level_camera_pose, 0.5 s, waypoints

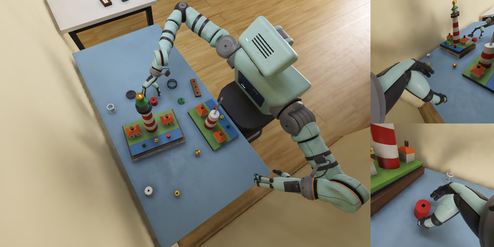R -140 776 484, 19 87 -46, -92 0 -39, 60, tips 13 3 104, 17 75 105, 3 76 105. L 315 598 64, -10 90 42, 97 0 25, 60, tips 13 -3 104, 18 -76 105, 3 -75 105. Base. Camera 819, 4 92 39, 100 -5 0
R465694371519587454408500461060t500500500i500500500m500500500 L579649266490590542597500525060t500500500i500500500m500500500 B500500500

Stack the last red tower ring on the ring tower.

R466698368519587454408500461041t500510500i500489500m500488500 Lt500501500i500501500
